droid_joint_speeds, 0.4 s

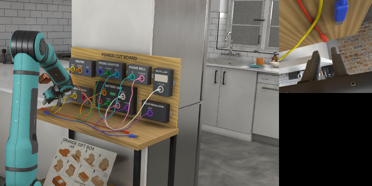R joints -42 6 114 65 44 -96, 501 576 52, -5 79 -62, -100 -7 0, 23. Camera -525 -1259 545, 68 70 -20, 72 -69 4

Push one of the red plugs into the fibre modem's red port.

[-0.01, 0.13, 0.02, 0.24, 0.07, -0.33, 0.79]
